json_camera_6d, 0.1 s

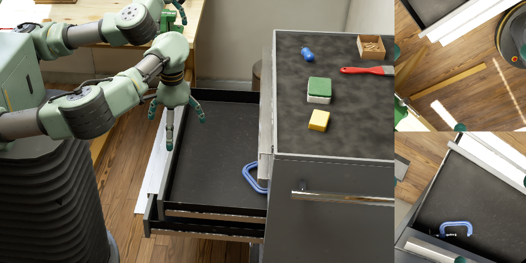R -62 -14 1299, 1 78 63, 11 -63 77, 142, tips 0 -82 147, 71 41 147, -71 41 147. L -116 -353 1604, 1 78 63, -13 62 -77, 141, tips 0 78 147, 68 -39 147, -68 -39 147. Camera 1774, -1 -78 -63
{"right": {"position": [-0.062, -0.014, 1.299], "rotation": [-0.994, -0.061, 0.094, 0.111, -0.629, 0.770], "gripper": 0.142, "thumb": [0.000, -0.082, 0.147], "index": [0.071, 0.041, 0.147], "middle": [-0.071, 0.041, 0.147]}, "left": {"position": [-0.116, -0.353, 1.604], "rotation": [0.992, 0.070, -0.106, -0.127, 0.624, -0.771], "gripper": 0.141, "thumb": [0.000, 0.078, 0.147], "index": [0.068, -0.039, 0.147], "middle": [-0.068, -0.039, 0.147]}}

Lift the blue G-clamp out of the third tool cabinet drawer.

{"right": {"position": [-0.073, 0.022, 1.316], "rotation": [-1.000, -0.024, 0.009, 0.023, -0.653, 0.757], "gripper": 0.142, "thumb": [0.000, -0.082, 0.147], "index": [0.071, 0.041, 0.147], "middle": [-0.071, 0.041, 0.147]}, "left": {"position": [-0.101, -0.333, 1.601], "rotation": [0.980, 0.107, -0.166, -0.196, 0.621, -0.759], "gripper": 0.121, "thumb": [0.000, 0.068, 0.147], "index": [0.058, -0.033, 0.147], "middle": [-0.058, -0.033, 0.147]}}
